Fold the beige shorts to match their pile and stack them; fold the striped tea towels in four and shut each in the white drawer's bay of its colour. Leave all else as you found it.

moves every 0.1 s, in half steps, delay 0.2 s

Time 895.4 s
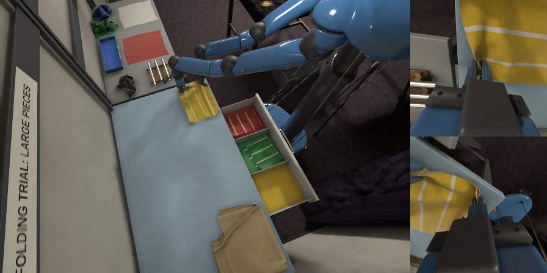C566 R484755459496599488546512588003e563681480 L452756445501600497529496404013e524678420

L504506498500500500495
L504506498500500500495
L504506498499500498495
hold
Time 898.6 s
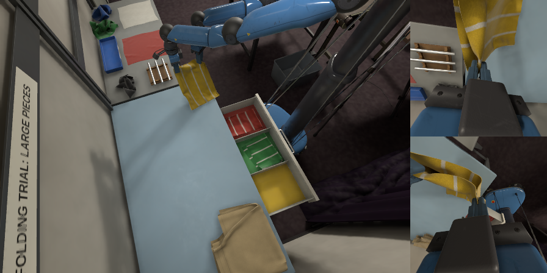C566 R484709459496599488546512588003e563635480 L452710445502600496529496404009e523632420

hold
hold
hold
R502496499501498502500 L502496499501498502500
R502492499503496501500 L502492499
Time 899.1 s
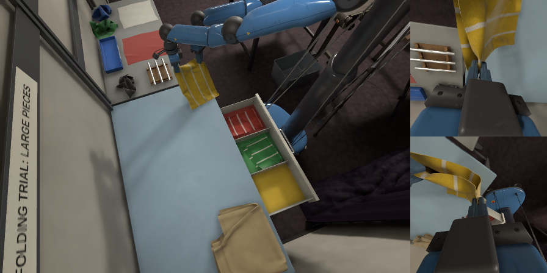C566 R484709459496599488546512588003e563635480 L452711445502600496529496404009e523631420

R503486501505492502500 L502488499503496501500
R503482501506488503500 L503482501505494502500
R505480502506484503500 L507480501507494501500
R508474502509480504500 L508476502508492502500
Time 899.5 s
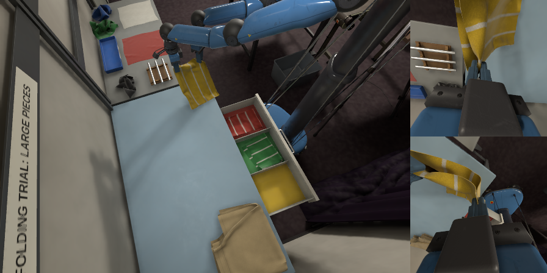C566 R484707459495599491542510590003e565637479 L452708445501600498531498405009e526635419

R511470503512476505500 L513474502508490502500
R515470506512474505500 L517472502510490501500
R517470507512474505500 L520472503511490503500
R520472507512472505500 L522474504511488503500
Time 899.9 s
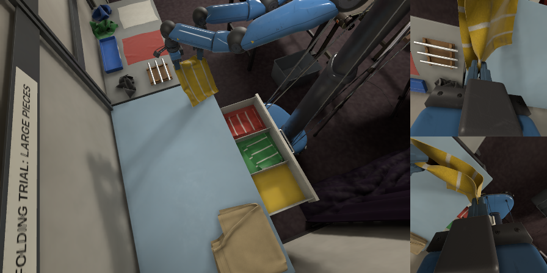C566 R485702459493600496529506596003e568640478 L454704446499600503537503407009e530640417

R523474508515472506500 L525476505511488503500
R524476507515472506500 L528476505511490503500
R530476509515472506500 L533478507511488503500
R535474515513472507500 L538478507511488503500
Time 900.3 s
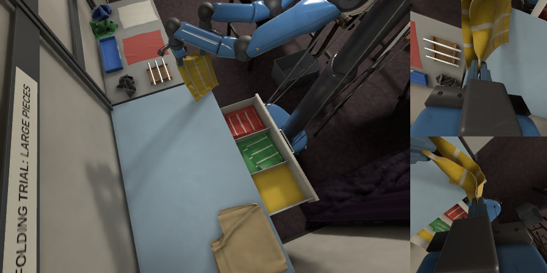C566 R489696461488599504508497600003e574646478 L459698447495599511544512411009e536648414

R541476517513472507500 L546480509511490503500
R546478518514472504500 L552480513511488503500
R550482521514474504500 L559484512510488501500
R553488522513474507500 L561488512510490501500
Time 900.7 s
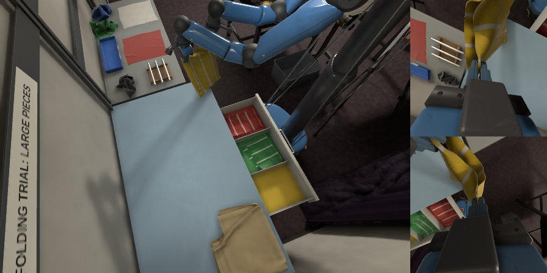C566 R497690464481598510487487598003e583654479 L467693448491598519551521417009e545656411

R555494522513474507500 L564496513511490503500
R558498523514474504500 L566500512511490503500
R561502524514476504500 L568502513510490501500
R563504525512478505500 L571502514510490501500
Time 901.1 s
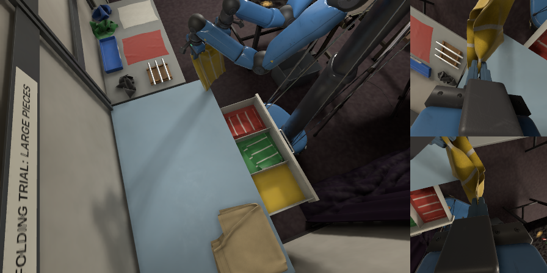C566 R508687469473595515468477592003e595662481 L480691451486596526558529424009e558663408

R563504525509478504500 L571504514508492502500
R561504524509480504500 L569506515508492502500
R555506522509482504500 L562508514507494501500
R550508521508484502500 L556508511507494501500
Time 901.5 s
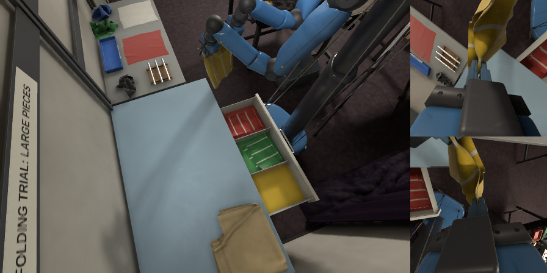C566 R522688475467593517453468582003e611668485 L496692454482593531563535430009e572669404

R541508517506488503500 L548508508505494502500
R534506513505490502500 L539508509503496501500
R524504510504494500500 L526504506503498501500
R513504507503496501500 L515502503
